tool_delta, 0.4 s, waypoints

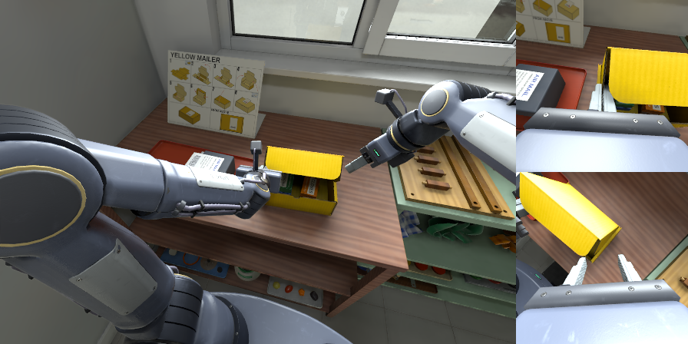R 255 385 380, -22 91 36, 83 -2 55, 59. L 18 472 434, 17 54 82, 98 1 -21, 2. Base. Head 18 48. Camera 598, 0 74 67, 100 0 0

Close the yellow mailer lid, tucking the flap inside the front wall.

R538476505514474454501 L500500500500500500498 B500500500 E499500
